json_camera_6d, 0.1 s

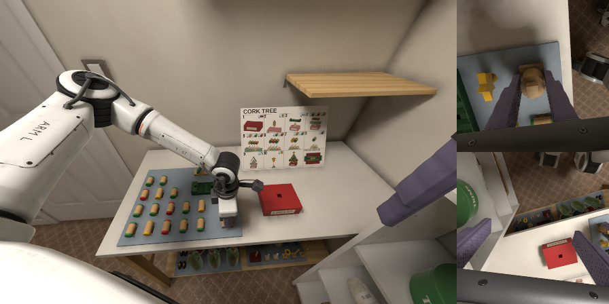R 271 94 176, 0 76 65, -94 -23 26, 128. L -4 233 535, 1 76 65, 7 65 -75, 35. Base. Head 20 41. Camera 570, 0 -76 -66
{"right": {"position": [0.271, 0.094, 0.176], "rotation": [-0.347, 0.614, -0.709, -0.938, -0.227, 0.262], "gripper": 0.128}, "left": {"position": [-0.004, 0.233, 0.535], "rotation": [0.997, -0.053, 0.052, 0.074, 0.652, -0.755], "gripper": 0.035}, "base": [0.000, 0.000, 0.000], "head": [0.354, 0.714]}

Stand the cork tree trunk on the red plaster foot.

{"right": {"position": [0.271, 0.094, 0.176], "rotation": [-0.347, 0.614, -0.709, -0.938, -0.227, 0.262], "gripper": 0.128}, "left": {"position": [-0.004, 0.233, 0.535], "rotation": [0.997, -0.053, 0.051, 0.074, 0.652, -0.754], "gripper": 0.021}, "base": [0.000, 0.000, 0.000], "head": [0.354, 0.714]}
